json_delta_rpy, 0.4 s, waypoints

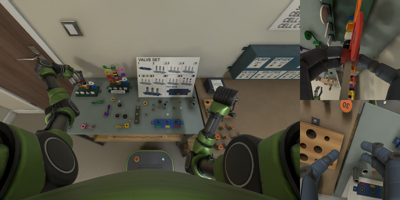R 384 -389 915, 0 0 -100, -38 93 0, 38, tips 0 -28 145, 12 27 147, -12 27 147. L 646 502 878, -5 -50 -86, 100 3 -8, 21, tips 0 19 128, 12 -18 129, -12 -20 131. Base. Head 0 60. Camera 99 1 1551, 50 0 -87, 0 -100 0

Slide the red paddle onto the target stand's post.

{"right": {"position": {"x": 0.3, "y": 0.1, "z": 0.0}, "rotation": {"roll": -0.1, "pitch": 0.0, "yaw": 0.0}, "thumb": {"thumb_x": 0.0, "thumb_y": -0.1, "thumb_z": 0.0}, "index": {"index_x": 0.0, "index_y": -0.1, "index_z": 0.1}, "middle": {"middle_x": 0.0, "middle_y": 0.1, "middle_z": -0.1}}, "left": {"position": {"x": 0.1, "y": -0.2, "z": -6.7}, "rotation": {"roll": 0.1, "pitch": 0.0, "yaw": -0.1}, "grip": 0.05, "thumb": {"thumb_x": 0.0, "thumb_y": -5.0, "thumb_z": -1.0}, "index": {"index_x": 0.0, "index_y": 6.0, "index_z": -1.0}, "middle": {"middle_x": 0.0, "middle_y": 7.0, "middle_z": -3.1}}}
